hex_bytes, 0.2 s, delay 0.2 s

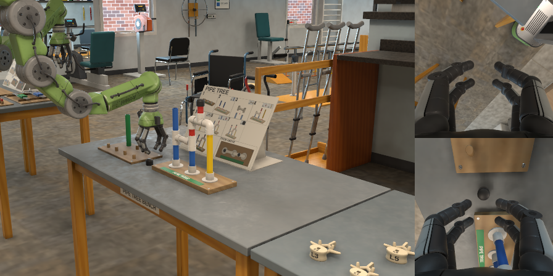R -214 546 1864, 0 100 0, 77 0 64, 40, tips 18 -28 147, 18 28 147, -18 28 147, -18 -28 147. L -680 281 2350, 0 100 0, -36 0 -93, 33, tips 18 25 146, 18 -25 147, -18 -24 147, -18 24 147. Base. Camera 1467, 0 26 97, 100 0 0

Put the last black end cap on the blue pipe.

806801818800800800AED800800800800800800800800800800800800800800800800800800BC8800800800800800800800800800800800800800800800
